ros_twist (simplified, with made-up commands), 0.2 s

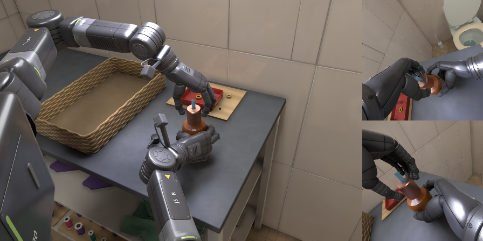R 421 318 893, 15 90 -42, 99 -16 0, 64, tips 16 8 124, 24 87 125, 6 88 125, -10 43 56, -22 42 51. L 420 318 970, 0 0 -100, -93 36 0, 46, tips 15 -17 124, 22 -77 126, 4 -77 126, -13 -78 122, -28 -79 109. Base. Camera 261 -326 1472, 15 77 -63, 97 -24 -7

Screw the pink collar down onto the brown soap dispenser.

right_twist: {linear: {x: 0.000, y: 0.000, z: 0.000}, angular: {x: 0.00, y: 0.00, z: 0.00}}
right_gripper: {position: 0.049}
right_thumb: {thumb_x: 0.000, thumb_y: 0.000, thumb_z: 0.000}
right_index: {index_x: 0.000, index_y: 0.000, index_z: 0.000}
right_middle: {middle_x: 0.000, middle_y: 0.000, middle_z: 0.000}
right_ring: {ring_x: 0.000, ring_y: 0.000, ring_z: 0.000}
right_little: {little_x: 0.000, little_y: 0.000, little_z: 0.000}
left_twist: {linear: {x: 0.001, y: 0.000, z: 0.002}, angular: {x: 0.00, y: 0.01, z: 1.61}}
left_gripper: {position: 0.046}
left_thumb: {thumb_x: 0.000, thumb_y: 0.000, thumb_z: 0.000}
left_index: {index_x: 0.000, index_y: 0.000, index_z: 0.000}
left_middle: {middle_x: 0.000, middle_y: 0.000, middle_z: 0.000}
left_ring: {ring_x: 0.000, ring_y: 0.000, ring_z: 0.000}
left_little: {little_x: 0.000, little_y: 0.000, little_z: 0.000}
cmd_vel: {linear: {x: 0.000, y: 0.000}, angular: {z: 0.00}}
